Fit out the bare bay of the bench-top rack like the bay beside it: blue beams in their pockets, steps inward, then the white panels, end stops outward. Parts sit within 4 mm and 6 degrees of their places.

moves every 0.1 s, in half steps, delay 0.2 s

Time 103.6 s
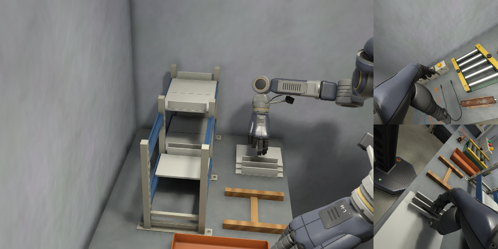C530 R578718580502599513488514402016t515532624i524562626m506563626r490540566l478539560e648658577 L552625360500600500600500503096t515512623i521394624m504394625r487393622l472396602e631625336

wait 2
R500500500
hold
R500498500
hold
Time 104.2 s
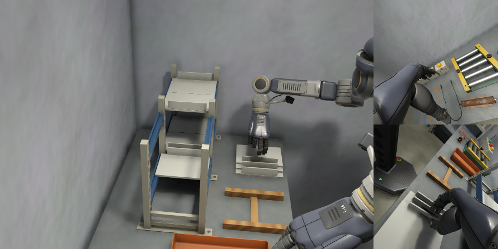C530 R578718580502599514488514402016t515532624i524562626m506563626r490540566l478539560e648658577 L552625360500600500600500503096t515512623i521394624m504394625r487393622l472396602e631625336

hold
R504520498
R503538496501500502500
R502538499503500501500
R503528505506500499500
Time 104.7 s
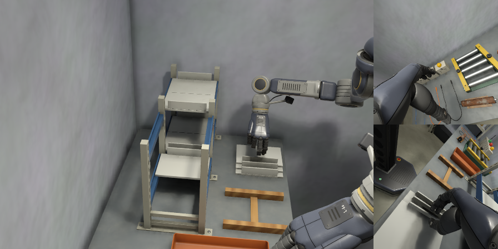C530 R578721579502599514488514402016t515532624i524562626m506563626r490540566l478539560e648660576 L552625360500600500600500503096t515512623i521394624m504394625r487393622l472396602e631625336

R504518516512500501500
R505510522518500500500
R505512518523500497500
R502516508526500498500t500503501i500498500m500495500
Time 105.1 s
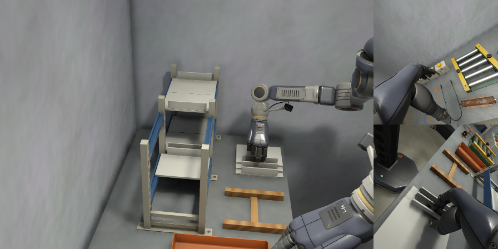C530 R578726582502598520488520403016t515532624i524562626m506563626r490540566l478539560e648661575 L552625360500600500600500503096t515512623i521394624m504394625r487393622l472396602e631625336

R501510502518500500500t500504501m500494500e504496503
R502506499t500505500i500499500m500501500
Rt500506500
Rt500506500
